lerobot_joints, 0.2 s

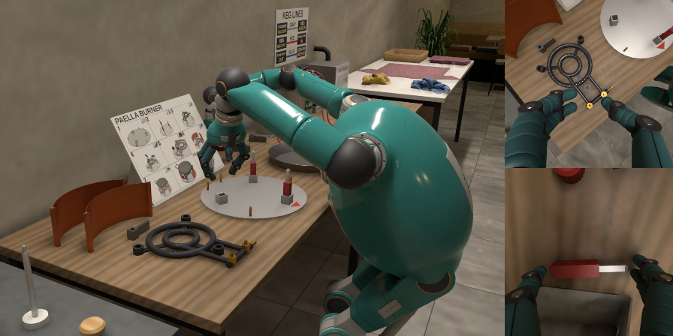R joints 127 69 -110 69 113 -73 -155, 632 -350 20, 1 0 -100, -100 8 -2, 126, tips 0 -72 146, 12 71 146, -12 70 147. L joints 123 121 -65 117 -53 91 -115, 386 359 235, 19 -30 -94, -84 -55 0, 34, tips 0 26 146, 12 -25 146, -12 -25 147. Torso joints 349. Base. Camera 75 1424 650, 20 -92 -34, -97 -22 1
{"right_j1.pos": 126.5, "right_j2.pos": 69.1, "right_j3.pos": -109.6, "right_j4.pos": 68.6, "right_j5.pos": 113.4, "right_j6.pos": -73.3, "right_j7.pos": -155.4, "right_grip.pos": 100, "right_thumb_x.pos": 0.0, "right_thumb_y.pos": -72.3, "right_thumb_z.pos": 145.8, "right_index_x.pos": 11.5, "right_index_y.pos": 71.2, "right_index_z.pos": 146.4, "right_middle_x.pos": -11.5, "right_middle_y.pos": 70.4, "right_middle_z.pos": 147.0, "left_j1.pos": 122.9, "left_j2.pos": 121.3, "left_j3.pos": -65.0, "left_j4.pos": 117.3, "left_j5.pos": -53.0, "left_j6.pos": 90.6, "left_j7.pos": -114.9, "left_grip.pos": 27, "left_thumb_x.pos": 0.0, "left_thumb_y.pos": 26.5, "left_thumb_z.pos": 145.8, "left_index_x.pos": 11.5, "left_index_y.pos": -24.9, "left_index_z.pos": 146.5, "left_middle_x.pos": -11.5, "left_middle_y.pos": -24.7, "left_middle_z.pos": 146.8, "t1.pos": 348.6, "forward.pos": 0.0, "left.pos": 0.0, "turn_left.pos": 0.0}

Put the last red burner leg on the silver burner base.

{"right_j1.pos": 126.5, "right_j2.pos": 69.1, "right_j3.pos": -109.6, "right_j4.pos": 68.6, "right_j5.pos": 113.4, "right_j6.pos": -73.3, "right_j7.pos": -155.4, "right_grip.pos": 92, "right_thumb_x.pos": 0.0, "right_thumb_y.pos": -67.4, "right_thumb_z.pos": 145.8, "right_index_x.pos": 11.5, "right_index_y.pos": 65.2, "right_index_z.pos": 147.4, "right_middle_x.pos": -11.5, "right_middle_y.pos": 66.4, "right_middle_z.pos": 147.0, "left_j1.pos": 122.9, "left_j2.pos": 121.3, "left_j3.pos": -65.0, "left_j4.pos": 117.3, "left_j5.pos": -53.0, "left_j6.pos": 90.7, "left_j7.pos": -114.9, "left_grip.pos": 27, "left_thumb_x.pos": 0.0, "left_thumb_y.pos": 26.6, "left_thumb_z.pos": 145.7, "left_index_x.pos": 11.5, "left_index_y.pos": -25.0, "left_index_z.pos": 146.4, "left_middle_x.pos": -11.5, "left_middle_y.pos": -24.8, "left_middle_z.pos": 146.8, "t1.pos": 348.6, "forward.pos": 0.0, "left.pos": 0.0, "turn_left.pos": 0.0}
